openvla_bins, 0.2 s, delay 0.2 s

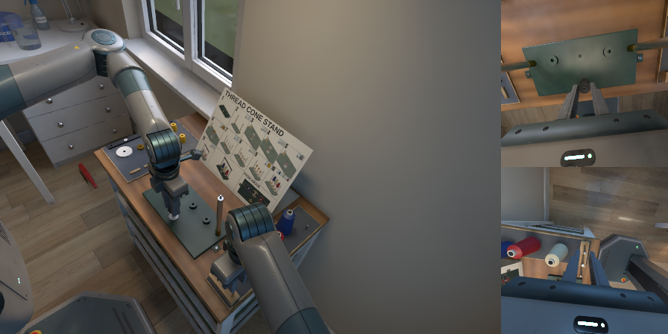R -34 278 656, -13 68 72, -72 43 -54, 22. L -243 126 842, -13 68 72, 68 59 -44, 29. Base. Camera 798, 13 -68 -72

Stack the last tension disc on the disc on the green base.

128 128 128 128 128 128 45 128 130 130 128 128 128 37 128 128 128
